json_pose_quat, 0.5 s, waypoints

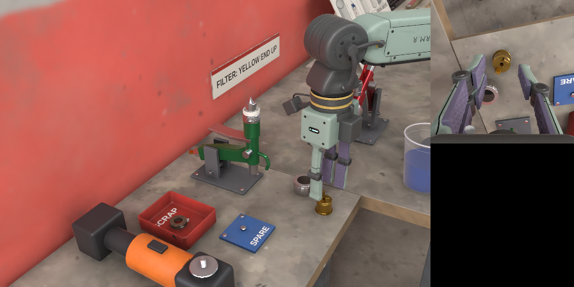R 640 83 62, 0 0 -100, -12 99 0, 42. Camera 263 567 498, 71 -49 -50, -61 -79 -8
{"arm": {"position": [0.640, 0.083, 0.062], "rotation": [0.001, -0.058, 0.998, 0.000], "gripper": 0.042}}

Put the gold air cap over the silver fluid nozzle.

{"arm": {"position": [0.641, 0.083, 0.027], "rotation": [0.001, -0.056, 0.998, 0.000]}}
